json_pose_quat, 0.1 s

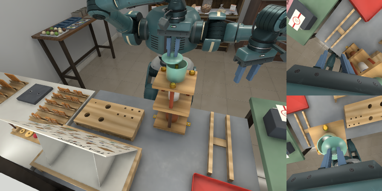R 323 63 1136, 0 -1 -100, -1 -100 1, 17. L 318 335 1056, 0 0 -100, 49 -87 0, 41. Base. Camera 851 144 1418, -66 -28 -69, -32 94 -7
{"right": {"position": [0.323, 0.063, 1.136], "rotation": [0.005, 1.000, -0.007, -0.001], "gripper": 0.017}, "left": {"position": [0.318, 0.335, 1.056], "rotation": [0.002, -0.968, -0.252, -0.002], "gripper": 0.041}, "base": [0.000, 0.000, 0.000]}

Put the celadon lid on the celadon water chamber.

{"right": {"position": [0.327, 0.081, 1.135], "rotation": [0.001, 1.000, -0.008, 0.001], "gripper": 0.008}}
